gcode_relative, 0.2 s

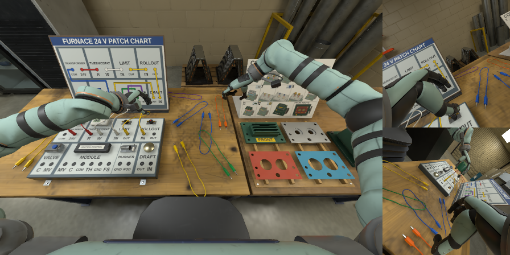R 541 -181 193, 0 1 -100, 0 100 1, 36, tips 13 6 94, 13 72 95, 5 37 63. L 480 172 207, 18 -35 -92, -98 -6 -17, 37, tips 13 -15 104, 20 -64 105, 5 -64 105. Base. Head 0 49. Camera 120 -1 571, 58 0 -81, 0 -100 0

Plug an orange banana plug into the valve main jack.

T1 G91 G1 X-0.4 Y0.6 Z0.3 A0.0 B0.0 C0.0 S35.5
T2 G91 G1 X-0.4 Y0.6 Z0.1 A0.0 B0.0 C0.0 S37.1
M100 (base) -0.1 0.4 0.0
